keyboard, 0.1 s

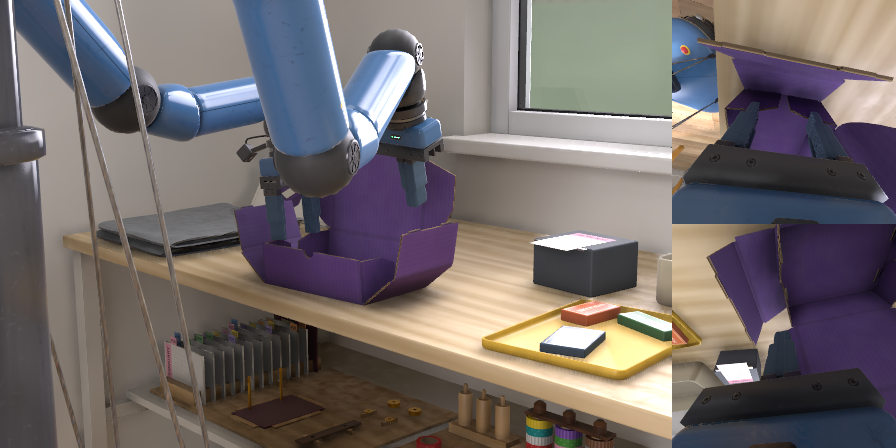R 118 242 1526, 16 95 27, -74 -7 67, 0. L -72 316 1664, 8 99 -7, 69 -1 72, 68. Base. Camera 1166, 0 18 98, 100 1 0

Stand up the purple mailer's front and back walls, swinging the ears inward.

R> d9 r1 s26 k1 j1 z40
